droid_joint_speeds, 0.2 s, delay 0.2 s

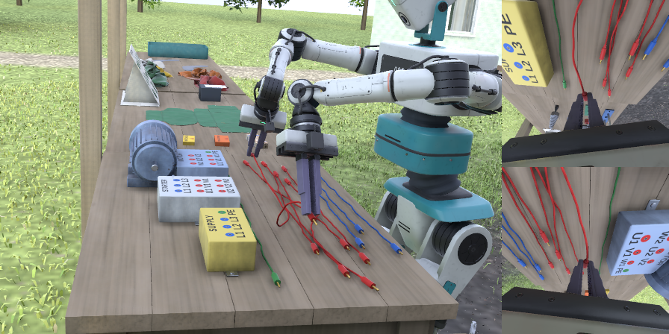R joints 101 16 -115 84 91 -101 -7, 483 -207 914, -5 -55 -84, 95 -28 13, 12. L joints 102 36 -112 85 76 -96 -38, 549 351 945, 9 53 -84, -99 -5 -13, 11. Torso joints 356. Base. Camera 1062 1375 1369, -33 -90 -29, -94 32 7

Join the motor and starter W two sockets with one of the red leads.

[0.17, 0.46, 0.33, 0.14, -0.04, 0.42, 0.45, 1.00, -0.03, -0.10, 0.45, -0.05, 0.26, 0.29, 0.75, 1.00, 0.002, 0.000, 0.000, 0.00]
